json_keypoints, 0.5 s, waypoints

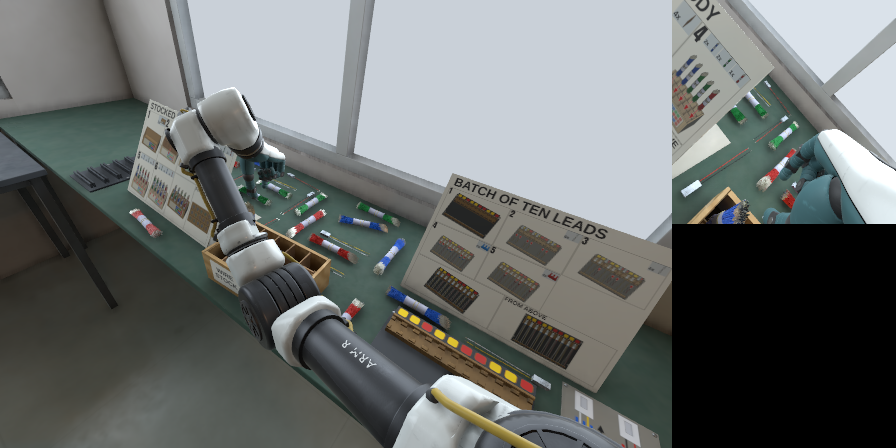R 669 -318 979, 1 1 -100, 55 -83 -1, 19, tips 15 23 125, 15 71 126, 7 43 74, -10 40 66, -22 39 60. Base. Head -40 32. Camera 132 -59 1339, 57 -55 -61, -64 -76 9
{"arm": {"points": [668.3, -319.9, 1098.6, 658.3, -301.8, 978.8, 680.2, -334.6, 978.5], "thumb": [15.2, 22.8, 124.5], "index": [15.1, 71.1, 125.6], "middle": [6.6, 43.4, 74.0], "ring": [-10.1, 40.2, 65.7], "little": [-21.8, 38.7, 59.7]}, "base": [0.0, 0.0, 0.000], "head": [-0.700, 0.551]}

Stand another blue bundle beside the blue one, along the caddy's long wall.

{"arm": {"points": [627.0, -498.6, 1060.0, 611.3, -482.0, 940.5, 633.6, -514.8, 939.6], "thumb": [15.4, 22.7, 124.5], "index": [15.1, 71.0, 125.5], "middle": [6.6, 43.8, 73.6], "ring": [-10.2, 40.4, 65.5], "little": [-21.5, 38.7, 59.6]}, "base": [-0.2, -0.2, 0.000], "head": [-0.698, 0.551]}
